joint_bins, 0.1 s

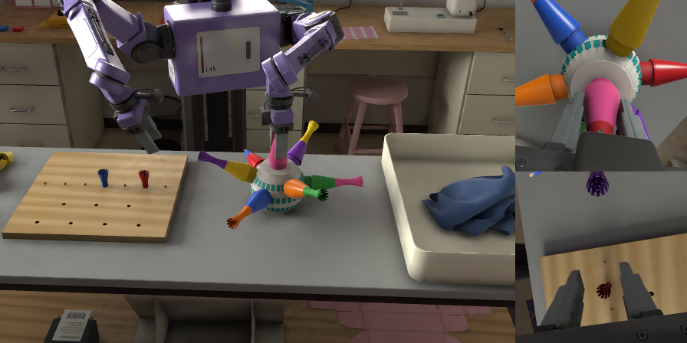R joints 155 38 9 94 8 -81 133, 498 -297 179, -6 41 -91, 93 -30 -19, 43. L joints 109 0 70 48 83 108 96, 603 2 168, 0 0 -100, -100 8 0, 40. Torso joints 627. Base. Camera 1866 -440 940, -81 25 -53, 29 96 0

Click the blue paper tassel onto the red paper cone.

133 122 121 134 119 130 129 117 128 128 128 128 128 128 140 94 128 128 128 128
